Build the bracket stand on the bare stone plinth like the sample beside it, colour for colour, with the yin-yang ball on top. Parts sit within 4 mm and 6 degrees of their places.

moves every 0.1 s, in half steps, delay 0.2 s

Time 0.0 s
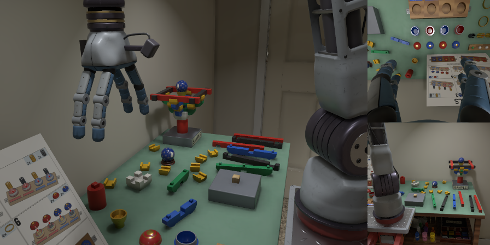C519 R467539378500600500463500407126t518426647i518574647m482574647r482426647e557456394

hold
B495500500
B482500500
B465500500
B453500500
B452500500
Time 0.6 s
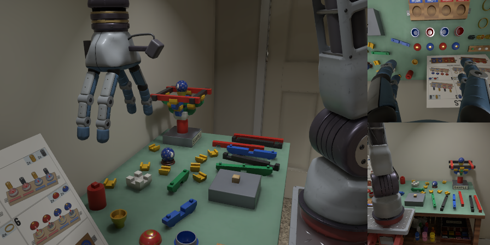C519 R470539377500600500463500407126t518426647i518574647m482574647r482426647e559456393

B462500500
B479500500
hold
hold
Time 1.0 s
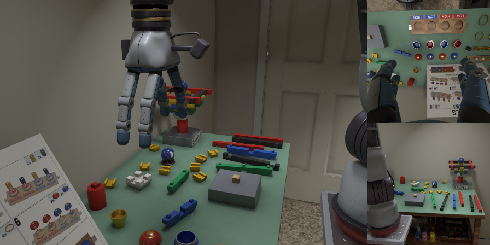C519 R487539370500600500463500407126t518426647i518574647m482574647r482426647e576456386

hold
hold
hold
R489510513500502500500t500501500
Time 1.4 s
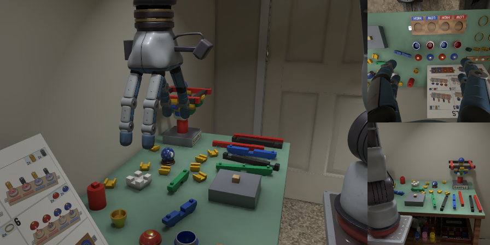C519 R487539370500600500463500407126t518426647i518574647m482574647r482426647e577456386

R477520528500504500500t500504500i500496500m500496500r500504500
R461536548500506500500t500507500i500493500m500493500r500507500
R449544561500508500500t500510500i500490500m500490500r500510500
R440554572500510500500t500510500i500489500m500489500r500511500
R439556576500512500500t500509500i500489500m500489500r500511500
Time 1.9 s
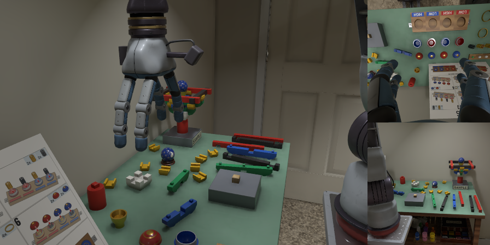C519 R482543375500600500461500408123t518430647i518570647m482570647r482430647e573457386

R439556576502512500500t500506500i500489500m500489500r500511500
R440556574502512500500t500505500i500489500m500489500r500511500
R440556574502510500500t500505500i500489500m500489500r500511500
R440558574500510502500t500507500i500489500m500489500r500511500
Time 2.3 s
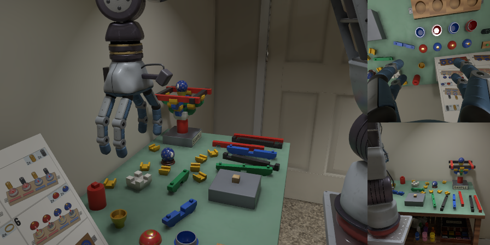C519 R470554390500600500454500411099t518442647i518557647m482557647r482443647e560462390

R440560574500510502500t500508500i500489500m500489500r500511500
R440560572500512502500t500508500i500489500m500489500r500511500
R440562572502512500500t500508500i500496500m500496500r500504500
R442562572502512500500t500509500i500495500m500495500r500505500
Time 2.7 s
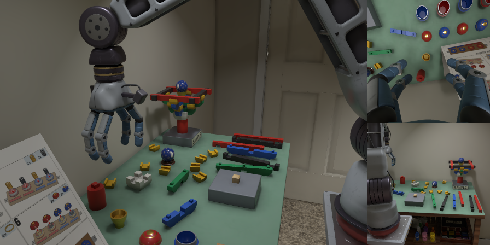C519 R460564403500600500449500414081t518448647i518545647m482545647r482455647e546469396

R442564570502510500500t500509500i500496500m500496500r500504500
R442564568500510502500t500500499i500499500m500499500r500501500
R447568565500510502500t500505499i500489498m500489498r500511498
R453568559500510500500t500502500i500499500m500499500r500501500
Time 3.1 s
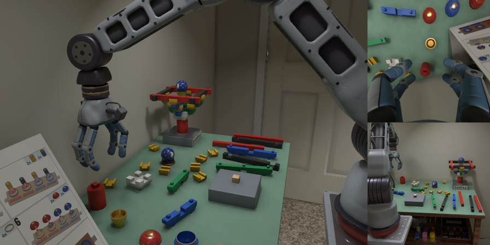C519 R446577419501600500441501419061t518460647i518537647m482537647r482463647e532480403

R465560542502508500500t500505500
R479544524502506500500
R491522509t500502500i500502500m500502500r500498500
R498508504
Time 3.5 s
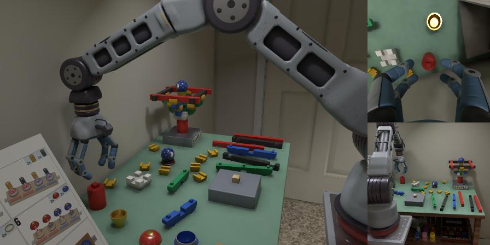C519 R437591431501600500436501423053t518463647i518533647m482533647r482467647e522493410

R500502500500500502500
hold
hold
R500516498500496500500t500503500i500497500m500497500r500503500
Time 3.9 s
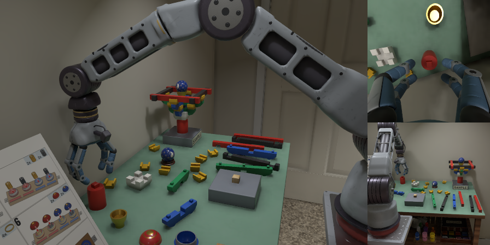C519 R436594432500600500435501424053t518465647i518535647m482535647r482465647e520495410

R500536496500490500500t500504499i500493499m500493499r500507499
R500558496t500501500i500499500m500499500r500501500
R500564498500494502500t500503499i500496499m500496499r500504499
R500560500t500500501i500501500m500501500r500499500
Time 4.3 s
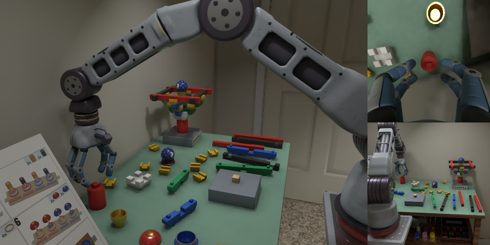C519 R436597431500600500437500422049t518468646i518533647m482533647r482467647e520496411

R500546500
R500524500
R500510500
hold
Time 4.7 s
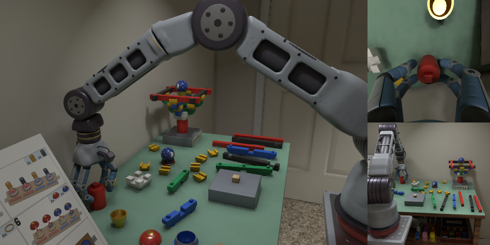C519 R436608431499600500439500421046t518469647i518531646m482531646r482469646e517501411

Rt500502499i500499500m500499500r500501500
Rt500506499i500496500m500496500r500504500
hold
Rt500504500i500496500m500496500r500504500
Rt500504500i500496500m500496500r500504500
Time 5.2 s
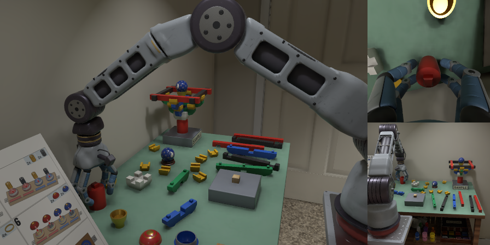C519 R436610431499600500439500421044t518470646i518531646m482531646r482469646e516501411

Rt500504500i500496500m500496500r500504500
Rt500504500i500496500m500496500r500504500
Rt500504500i500496500m500496500r500504500
Rt500499500i500496500m500501500r500504500
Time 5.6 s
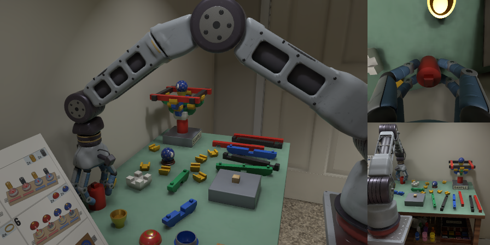C519 R436610431499600500439500421033t518476646i518526646m482526646r482474646e516501411

Rt500502499i500496499m500496499r500504499
Rt500509497i500488496m500486496r500512496
Rt500515495i500480493m500478493r500520493
Rt500516495i500478492m500477492r500522492
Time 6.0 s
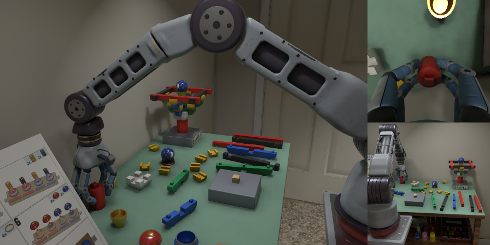C519 R436610431499600500439500421031t518477646i518524647m482525647r482476647e516501411

hold
Rr500521492
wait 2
R502480500500502500500
R508462501500506500500
R534446504500516500500
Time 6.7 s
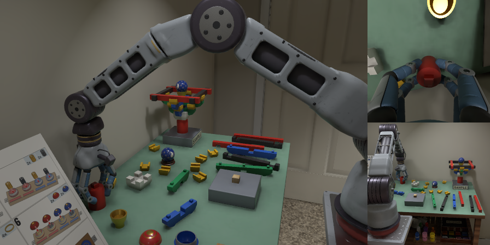C519 R436610431499600500439500421025t519480646i518521646m482522646r482478646e516501411

R565446509500528498500
R591448512500536500500
R601460513500538500500
R607468512500538500500
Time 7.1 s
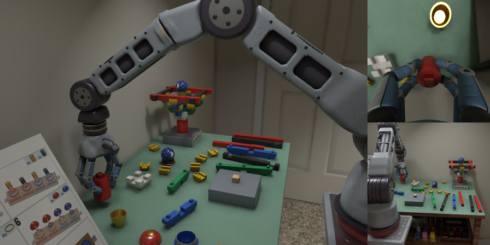C519 R442601432500600500431500427025t519480646i518521646m482522646r482478646e523493411

R609474514500538498500
R609476514500538498500
R609480514500538498500
R609482512500538500500
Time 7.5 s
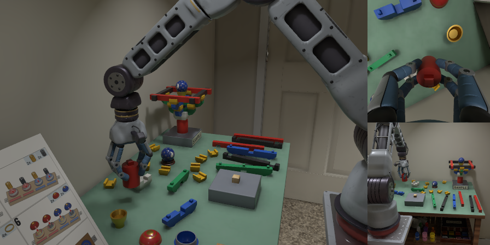C519 R463594435499600501415500448025t519480646i518521646m482522646r482478646e538478411

R611484514500538500500
R611486514500538498500
R611486514500538498500
R609490514500538498500
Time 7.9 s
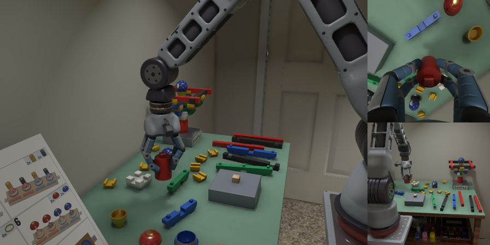C519 R482591437499600501405499469025t519480646i518521646m482522646r482478646e553467410

R611492514500538500500
R609496514500538500500
R611498514500538500500
R607506514500538498500
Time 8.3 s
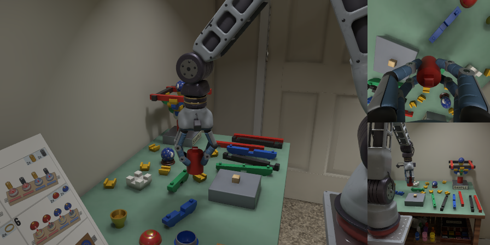C519 R504588440500600501400500495025t519480646i518521646m482522646r482478646e568460408

R599512511500536498500
R574520508500528498500
R546522505500518498500
R520516502500508498500
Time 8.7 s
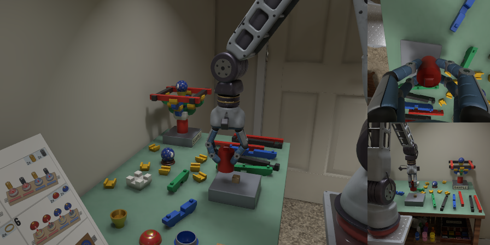C519 R529589443499600501403499525025t519480646i518521646m482522646r482478646e580456406

R506506501500504500500
hold
hold
hold
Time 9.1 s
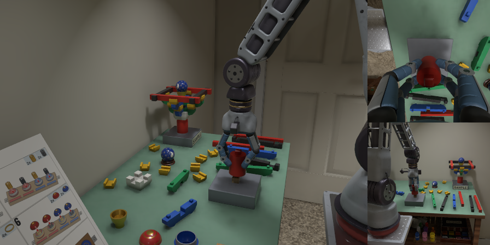C519 R535593443500600501406500533025t519480646i518521646m482522646r482478646e582456407

hold
R500510502
R500520504i501480493m501479492r501521492
R500524502i501480493m501479492r501521492
R498520500i501480493m501479492r501521492
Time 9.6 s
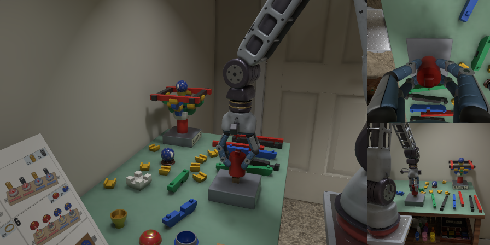C519 R535594444500600501406500533025t519480646i518521646m482522646r482478646e581456407

R500522500t499513495i501480492m501478492r501521492
R500524500i501480492m501479492r501521492
R500516500i501480492m501479492r501521492
Ri501480493m501479492r501521492
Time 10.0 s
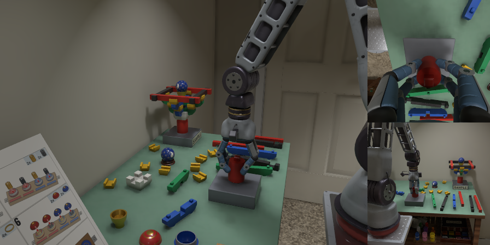C519 R535598444500600501406500533025t519480646i518521646m482522646r482478646e577458410

Ri501480493m501479492r501521492
Ri502480493m502479492r502521492
Ri502480493m502479492r502521492
Rt499507498i501490497m501489497r501511497
Rt500499500i500499500m500499500r500501500
Ri500501500m500501500r500499500
hold
Rt500499500i500501500m500501500r500500499
